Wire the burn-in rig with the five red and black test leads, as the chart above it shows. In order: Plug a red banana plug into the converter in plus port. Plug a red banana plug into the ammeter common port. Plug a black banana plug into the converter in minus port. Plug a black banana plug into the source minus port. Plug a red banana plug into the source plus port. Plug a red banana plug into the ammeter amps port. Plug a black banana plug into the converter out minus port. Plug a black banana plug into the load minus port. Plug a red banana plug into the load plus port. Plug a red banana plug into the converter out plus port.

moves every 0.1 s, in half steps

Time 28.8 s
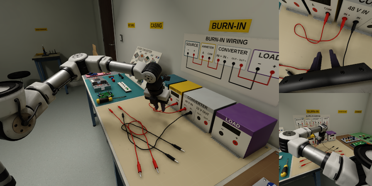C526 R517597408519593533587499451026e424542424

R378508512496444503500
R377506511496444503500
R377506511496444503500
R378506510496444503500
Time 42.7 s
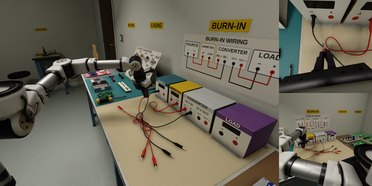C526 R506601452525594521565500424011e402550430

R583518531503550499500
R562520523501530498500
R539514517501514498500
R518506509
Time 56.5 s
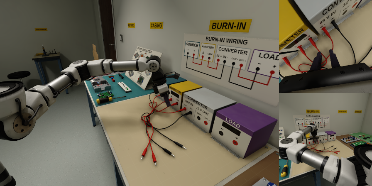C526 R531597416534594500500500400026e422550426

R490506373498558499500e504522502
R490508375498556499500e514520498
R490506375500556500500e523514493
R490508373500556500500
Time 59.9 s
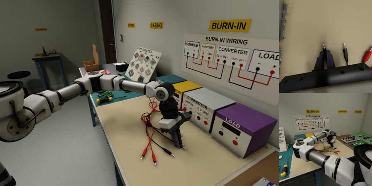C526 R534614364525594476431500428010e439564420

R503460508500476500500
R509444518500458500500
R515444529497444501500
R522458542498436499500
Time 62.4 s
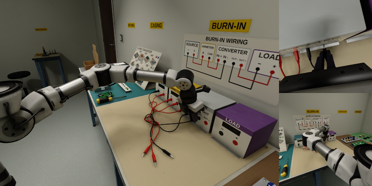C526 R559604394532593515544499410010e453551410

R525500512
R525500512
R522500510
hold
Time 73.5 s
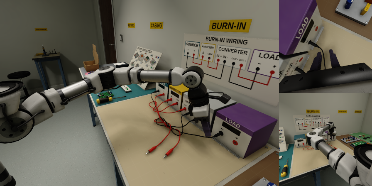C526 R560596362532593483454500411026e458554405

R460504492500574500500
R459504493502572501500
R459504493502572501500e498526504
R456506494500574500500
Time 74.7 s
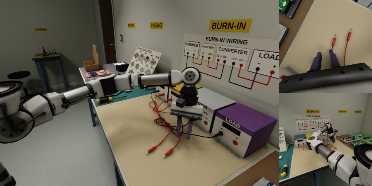C526 R534599359485593468410500543026e459562405

R461518497502568501500e503474495
R469524496501560498500e502472496
R477530493500542500500e504488495
R487530496500522500500
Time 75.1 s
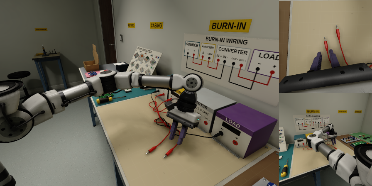C526 R528603358473594476434500575026e460558404

R493518497500508500500
R498508499
R500502500500500500500
hold
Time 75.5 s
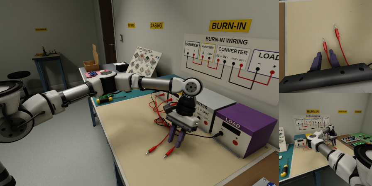C526 R527606357473593477437500578026e460559405

hold
hold
R494508495500496500500
R486520489500494500500
R480532486500494500500
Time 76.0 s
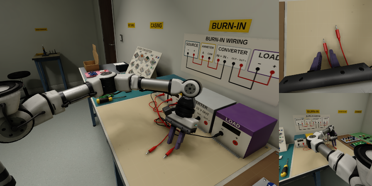C526 R525608356473594477435500576026e459560405

R478536485500494500500
R486530489
R490522493
hold
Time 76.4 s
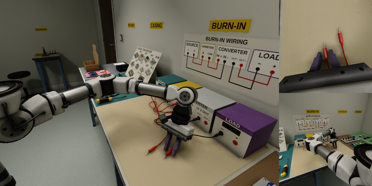C526 R522613354474594476433500575026e457563407

hold
R498504499500500500474
hold
hold
hold
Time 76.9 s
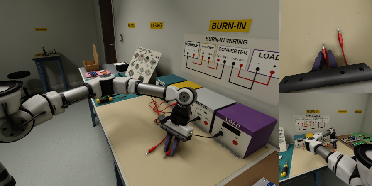C526 R522614355474594477433499574012e457563408

R502504496
hold
hold
hold
R502484496499486502500
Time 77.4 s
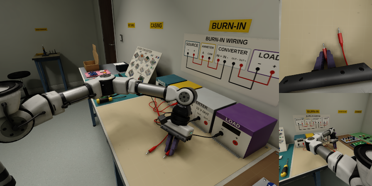C526 R522614354474594477433500574011e457563407

R504464495499470502500
R513448495497450501500
R519446494497438501500
R529458490496430503500
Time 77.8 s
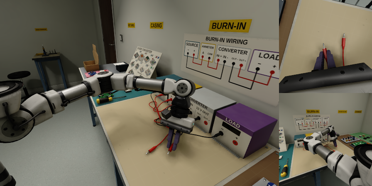C526 R524605353481593469414500551011e454559410

R535472488496428503500
R542486487496428500500
R546492487496428500500
R546498487496428500500
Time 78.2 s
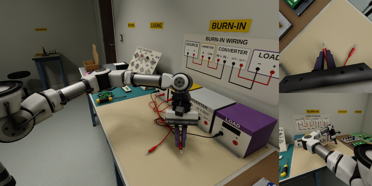C526 R532601351498592462400499504011e452557411

R547498490496428500500
R545500491496428498500
R546498491498428499500
R546498491496428498500
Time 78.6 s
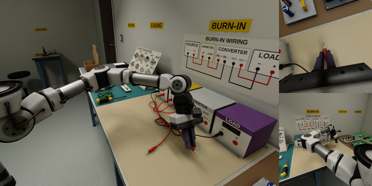C526 R542601349517592464411499455011e451554411

R545498491496428498500
R544498492496428498500
R544498492498428499500
R544498492498428499500e523452467
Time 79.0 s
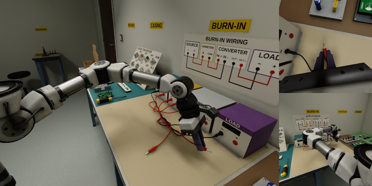C526 R550601348532591474438499422011e454547408

R543500494499428497500
R542498496499428497500
R542500496499428497500
R543500499499426497500
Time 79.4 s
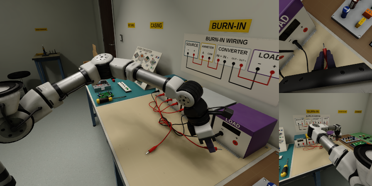C526 R559601346543590495489500401011e460538399

R544506501500428496500
R547512509502432496500
R548520516501442498500
R540518519501460498500
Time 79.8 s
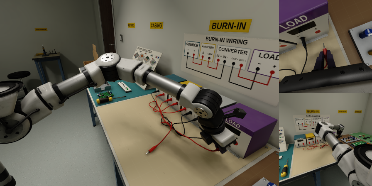C526 R569603348542589516535500406011e469537387

R530512517501478498500
R517506511500490500500
hold
hold
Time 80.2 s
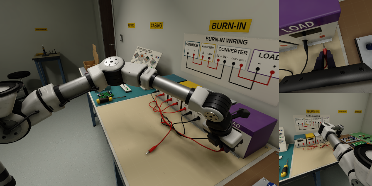C526 R573605350541589520544500410011e472539383

R501498498
hold
hold
R500500500
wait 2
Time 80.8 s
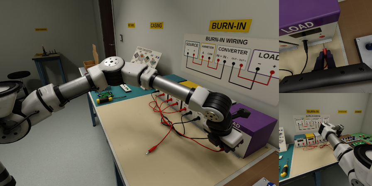C526 R573604350541589520544500410011e472539383

R509500504
R518498509
R523498511
R522498509
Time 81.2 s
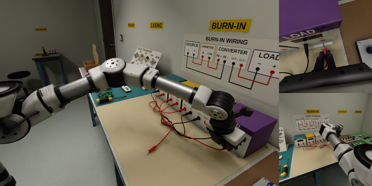C526 R576604352541589520544500410011e473540382

R522500510
R520500510501500498500
R523500511
R527498513
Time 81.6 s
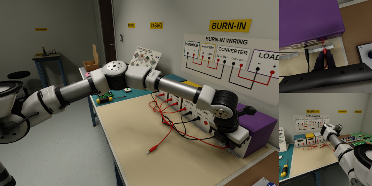C526 R580604354541589520544500410011e474542380

R527498513
R522498510
R518500509
hold
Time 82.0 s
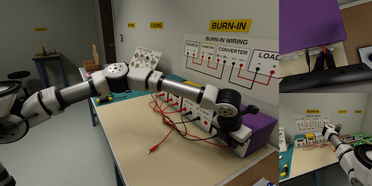C526 R582604354539590520544501410011e476544377

hold
R507500503
R500500500
R498500499
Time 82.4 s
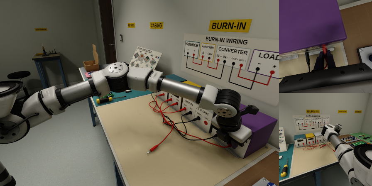C526 R582604354540589520544500410011e475544378

R496500498
hold
hold
R500500500500500500515
R502500501
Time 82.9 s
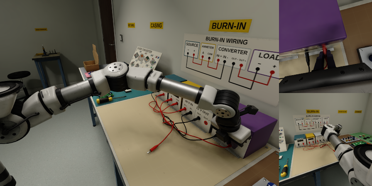C526 R582604354541589520544500410011e475543379

hold
hold
R500500500
R498496499500502500500
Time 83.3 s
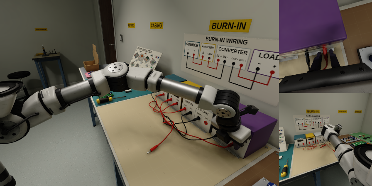C526 R582604355541589520544500410026e475543379

R487484494500514500500
R476470490500530500500
R461462490499548502500
R448464493499564502500
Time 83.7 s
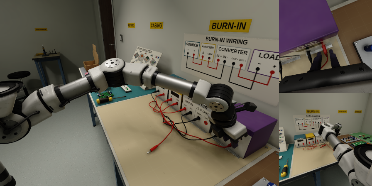C526 R579600353544589515532500405026e471540385

R442478496499572502500
R441490502501574503500
R440500504500574504500
R441502507500574504500
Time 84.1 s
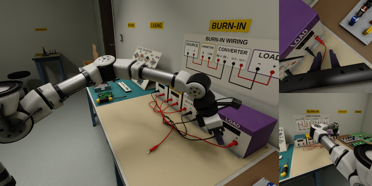C526 R566597353543590490477500403026e460541400

R440504509503574504500
R440504509503574504500
R438504510503574504500
R438504510503574504500
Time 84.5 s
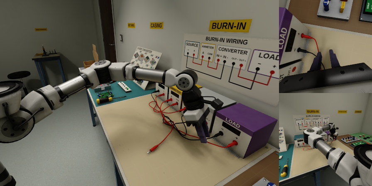C526 R554597354531591472432500427026e454548408

R437504511504574502500
R438506512504574502500
R438504514504574502500
R438504514504574502500
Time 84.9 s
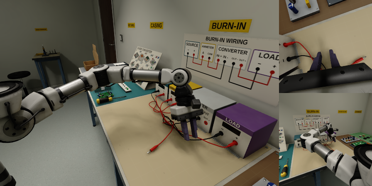C526 R541598357512592463405500469026e450553412

R438504514504574500500
R437506516504574500500
R437504516504574500500
R436504518504574500500
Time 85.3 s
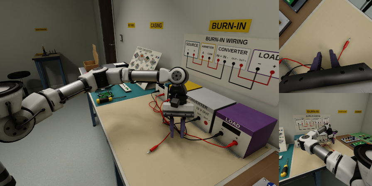C526 R528599360493593464402501520026e449556414

R438506517505574498500
R440508518505574498500
R446516514504568500500
R454524509503560499500
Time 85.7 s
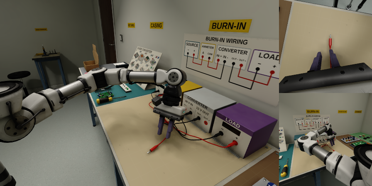C526 R516600363478594474424501565026e447557415

R468532502503540499500
R481532498500522500500
R493522497
R499508497500502500500
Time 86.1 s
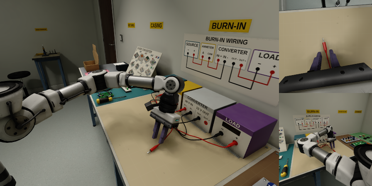C526 R512606363474594479438501579026e447560415

hold
hold
hold
R494512495500498500500
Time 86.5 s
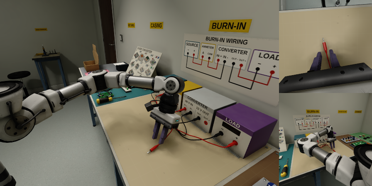C526 R512606363474594479438500579026e447560415

R487522489
R480532486500496500500
R482534487
R486530489
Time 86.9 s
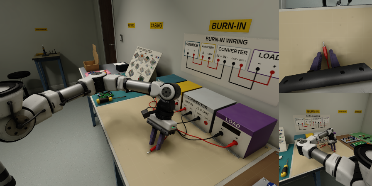C526 R508612360474594479437500577026e445563417

R492522494
hold
R498506499
R498506499499500502500
R498506499499500502474
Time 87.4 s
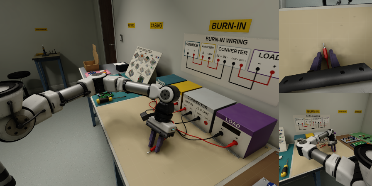C526 R508614360475594479437500577026e445564417

hold
hold
hold
hold
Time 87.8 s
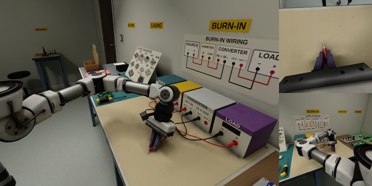C526 R507614360474594479436500577011e444564417

hold
hold
hold
R504482497498486499500
R504456500500470500500
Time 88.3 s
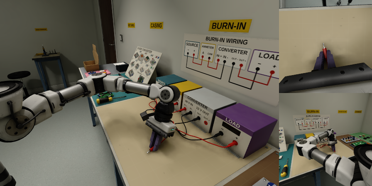C526 R507613360474594478434500576011e444564417

R510430503500450500500
R514422503499436502500
R522432504497428501500
R530450506497428501500
